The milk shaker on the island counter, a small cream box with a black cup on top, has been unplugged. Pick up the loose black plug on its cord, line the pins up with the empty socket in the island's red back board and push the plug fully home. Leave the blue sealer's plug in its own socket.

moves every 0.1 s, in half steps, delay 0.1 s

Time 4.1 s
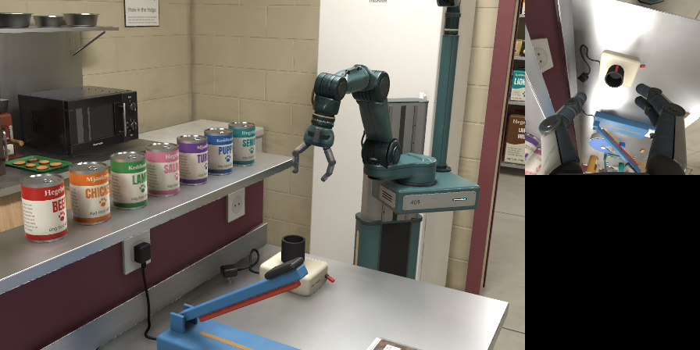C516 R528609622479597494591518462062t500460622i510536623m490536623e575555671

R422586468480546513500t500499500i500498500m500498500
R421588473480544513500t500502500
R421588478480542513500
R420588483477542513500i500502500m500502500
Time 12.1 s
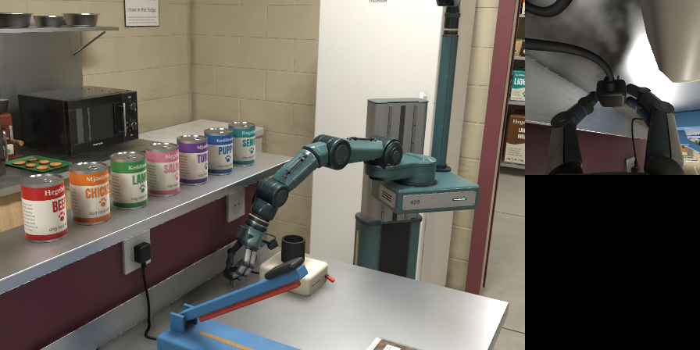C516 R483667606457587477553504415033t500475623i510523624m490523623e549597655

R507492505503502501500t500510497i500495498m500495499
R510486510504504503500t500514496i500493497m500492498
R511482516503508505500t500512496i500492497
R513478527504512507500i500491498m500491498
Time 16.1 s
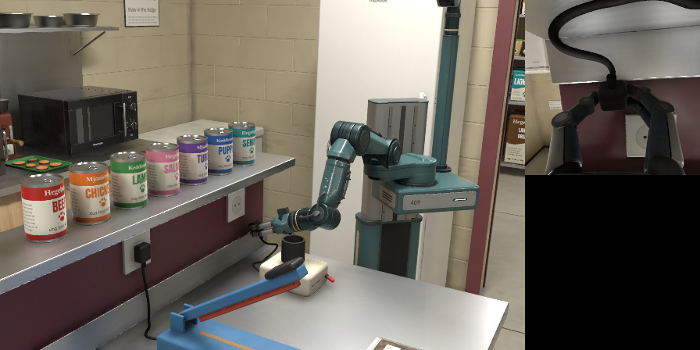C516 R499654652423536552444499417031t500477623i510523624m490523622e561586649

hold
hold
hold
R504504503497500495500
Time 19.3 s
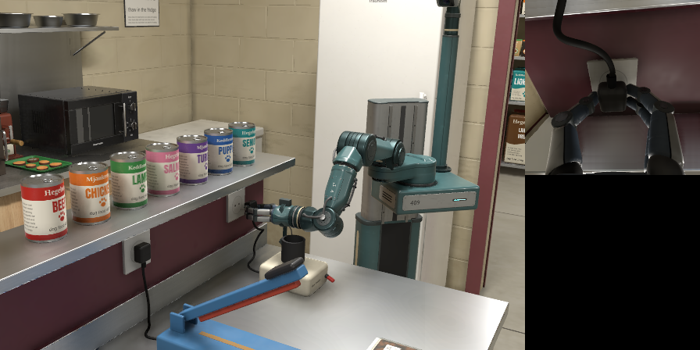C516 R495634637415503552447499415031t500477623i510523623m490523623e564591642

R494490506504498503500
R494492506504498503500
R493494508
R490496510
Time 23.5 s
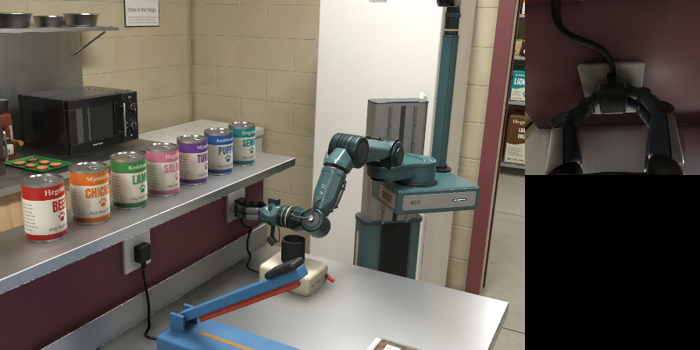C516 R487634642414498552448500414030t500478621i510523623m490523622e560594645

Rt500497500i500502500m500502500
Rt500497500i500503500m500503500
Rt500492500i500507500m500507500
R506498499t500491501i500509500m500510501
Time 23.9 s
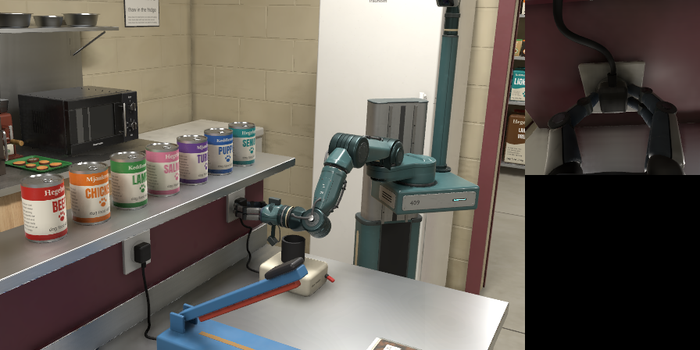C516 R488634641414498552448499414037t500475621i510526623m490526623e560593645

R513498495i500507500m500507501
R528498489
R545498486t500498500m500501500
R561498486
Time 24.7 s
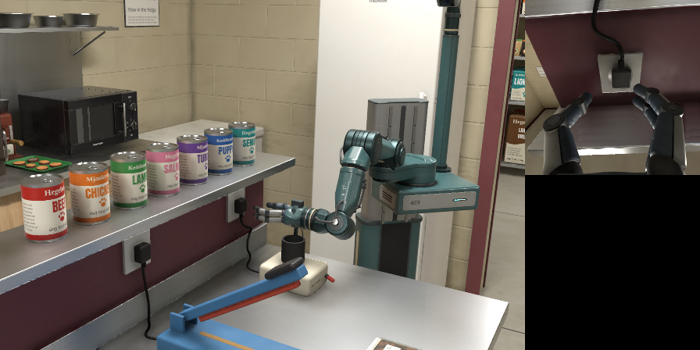C516 R506634637414498551449499414053t500466622i510533623m490534623e570589640

R510498501
hold
hold
R499498503t500504500i500496500m500496500
R495498503t500505500i500495500m500495500
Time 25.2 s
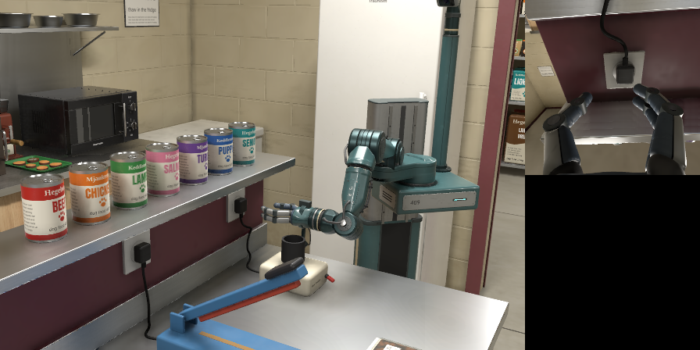C516 R508634637414498552448499414053t500466622i510533623m490534623e571589639

R487500505t500505500i500495500m500495500
R481500506t500505500i500495500m500495500
R478498505499502498500t500505500i500495500m500495500
R479498507t500505500i500495500m500495500
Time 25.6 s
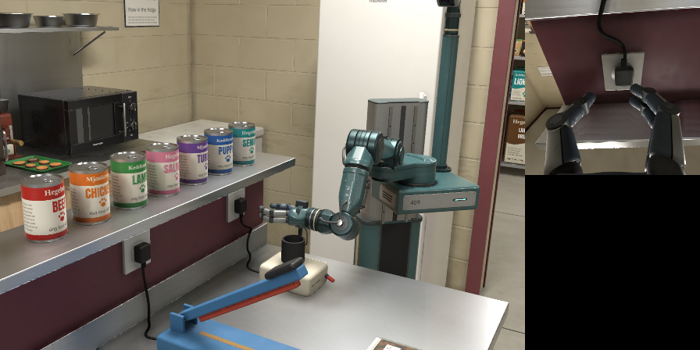C516 R504634637415499552448500415042t500471622i510528623m490528623e568590640

R478498505t500505500i500495500m500495500
R478498505t500505500i500495500m500494500
R480498505t500505500i500495500m500494500
R481498504t500505500i500495500m500494500
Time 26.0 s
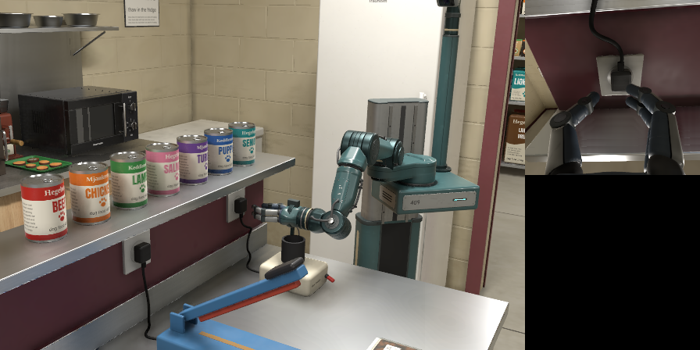C516 R499634638415499553447500415031t500477622i510522623m490522623e566591641

R483498503t500505500i500495500m500494500
R485498502t500505500i500495500m500494500
R486498503t500505500i500495500m500494500
R486498503497498499500t500505500i500495500m500494500
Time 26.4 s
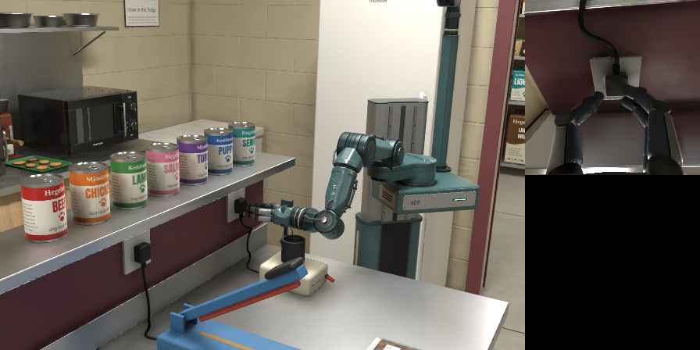C516 R495634638415499553447500415019t500483622i510517623m490516623e564593642

R489498504t500505500i500495500m500494500
R491498505500500500500t500505500i500495500m500494500
Rt500505500i500495500m500494500
Rt500505500i500495500m500494500
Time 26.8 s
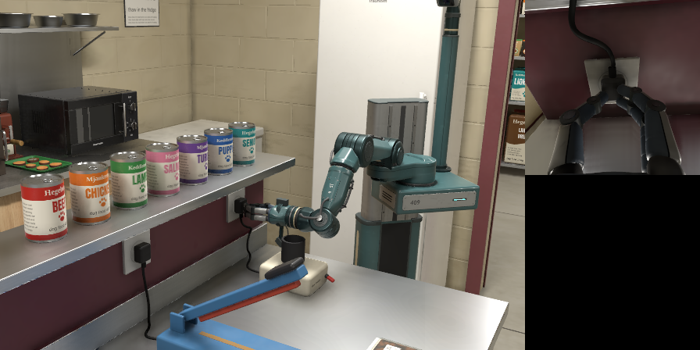C516 R492634639415500552448499415007t500489622i510512623m490509624e563593643

Rt500505500i500495500m500494500
R503498501t500505500i500495500
Rt500504500i500495500
Rt500510495i500492497m500492496
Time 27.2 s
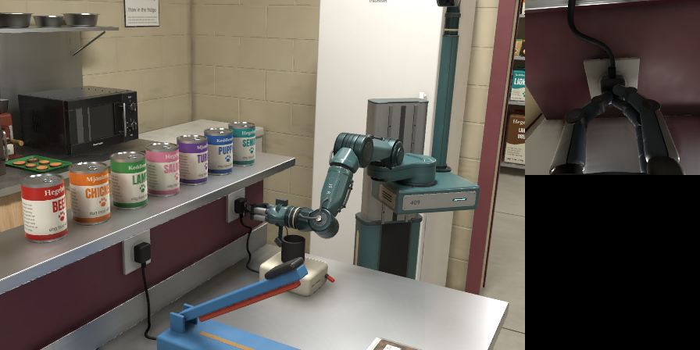C516 R492634638415500552448499415000t500494622i510506623m490504624e563593643

R499498503t500522486i500483490m500482489
R496498505t500526481i500480487m500478486
R495498507t500527479i500478486m500477485
R495498507t500517488i500486492m500486491
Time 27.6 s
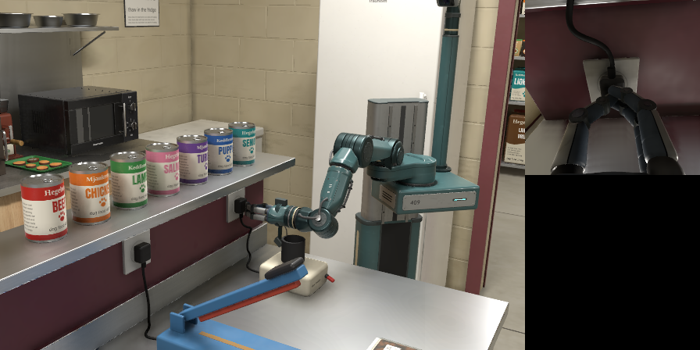C516 R492634639415500552448499415000t500505617i510498619m490495619e562593643

R494498506t500502499i500498500m500498500
R494500506t500494503i500505504m500505503
R495500507t500489506i500509506m500510506
R491498509t500488507i500509506m500511506
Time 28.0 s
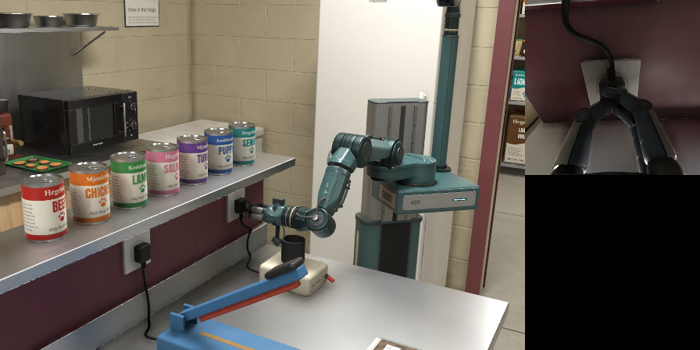C516 R490634639415500552448499415000t500507615i510494618m490493618e562593644

R488498511
R484500513
R483500514t500490505
R480498518m500511505
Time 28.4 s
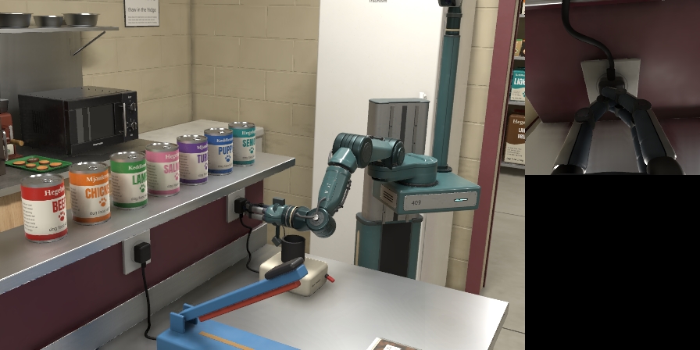C516 R490634639415500552448499415000t500505617i510493618m490492618e561593644

R475500521
R473500522
R471498525
R467500527
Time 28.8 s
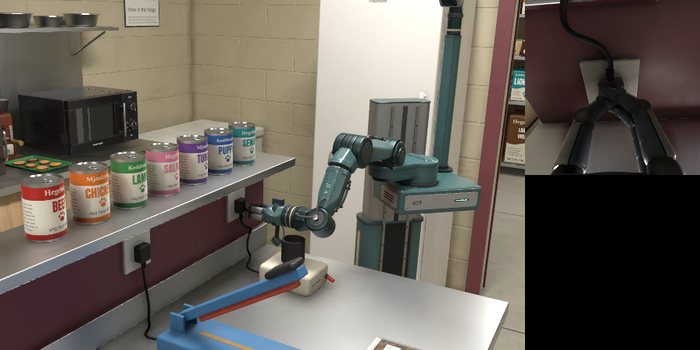C516 R490634639414500552448499414000t500505617i510493617m490492617e561593644

R464500529
R494502506500500500500
hold
hold
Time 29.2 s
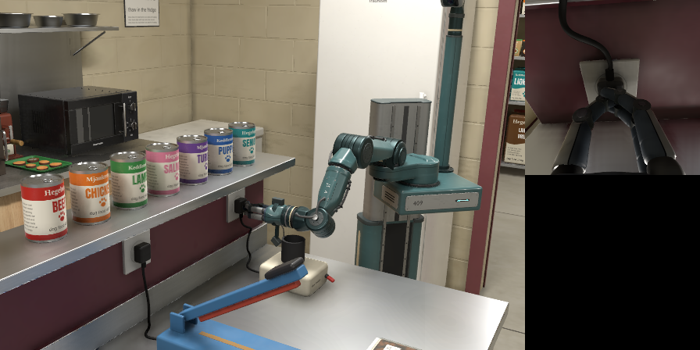C516 R490634639415500552448499415000t500505617i510493618m490493618e561593644

R492500507
Rt500492505i500510505m500510505
hold
R491500505m500510505
R497500502t500487506i500515506m500516506
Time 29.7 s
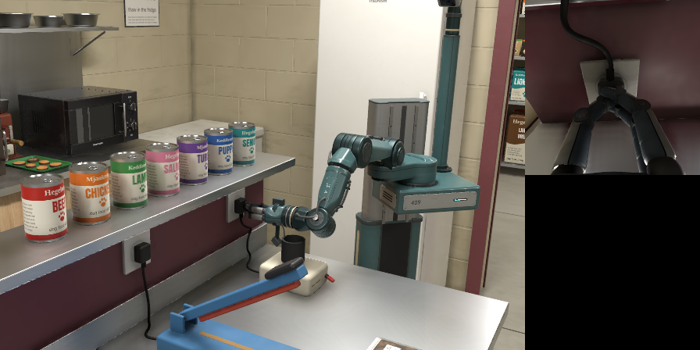C516 R490634639414500552448499414000t500505617i510493618m490493618e561594644

R501500502t500475506i500527506m500527506
R518500499t500466505i500535505m500538505
R538500499t500464505i500532504m500533504
R560498505t500473502i500526501m500525501
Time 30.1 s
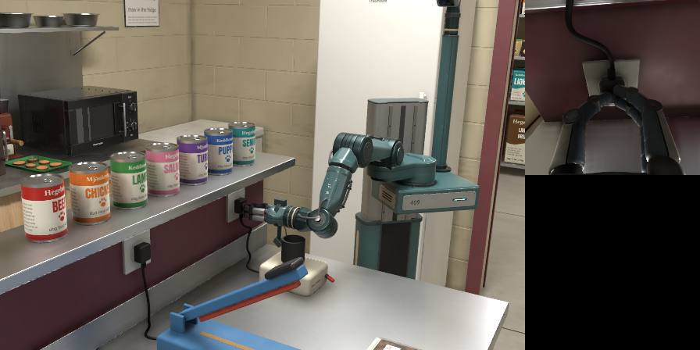C516 R494635639414500552448499414028t500479622i510520624m490522624e563592643

R574496514
R570496518
R555498517i500503500m500503500
R532498512
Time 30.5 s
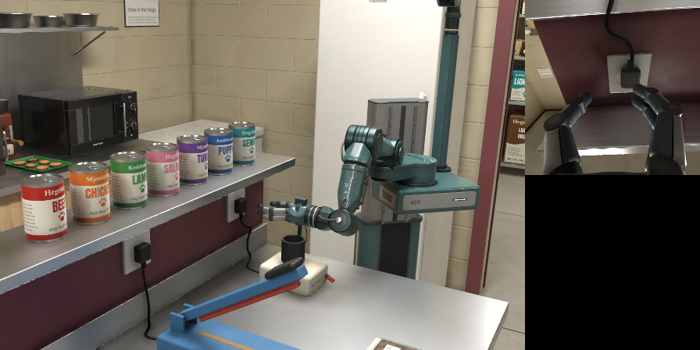C516 R508634641414500551449499414053t500465623i510533623m490533623e570586641

R513498507
hold
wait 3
R501500502
hold
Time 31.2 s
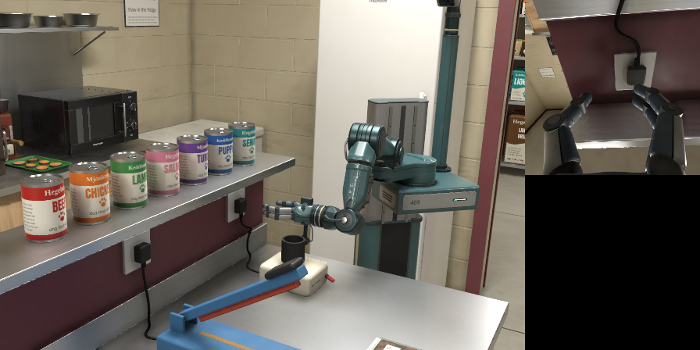C516 R509634642414500552448499414054t500465622i510534623m490533623e571586641

hold
hold
hold
hold
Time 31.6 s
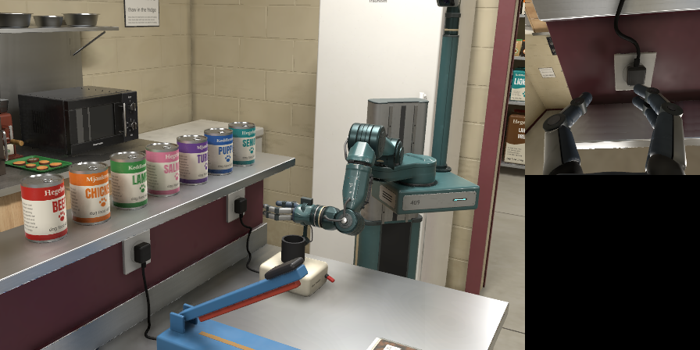C516 R509634642414500552448499414054t500465622i510534623m490533623e571586641

hold
hold
hold
hold
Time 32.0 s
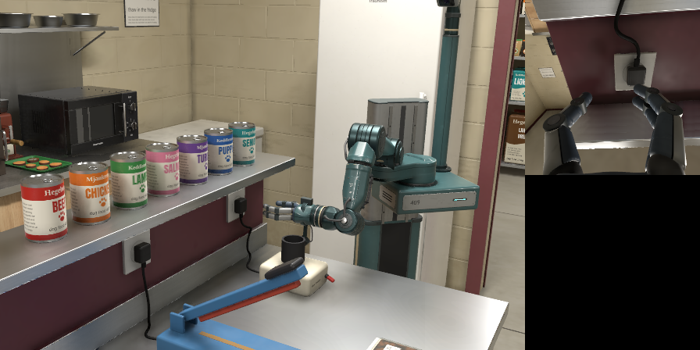C516 R509634642414500552448499414054t500465622i510534623m490533623e571586641

done
